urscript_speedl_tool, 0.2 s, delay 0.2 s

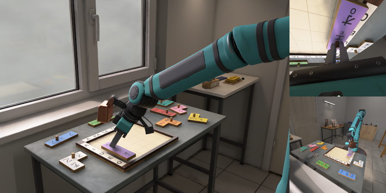R -108 480 910, -49 87 10, -20 0 -98, 11. Camera 534, 0 31 95, 100 -1 0

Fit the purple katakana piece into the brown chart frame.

speedl(in_tool([0.014, 0.007, 0.019, 0.00, 0.00, 0.00]), a=5)
rq_move(255)
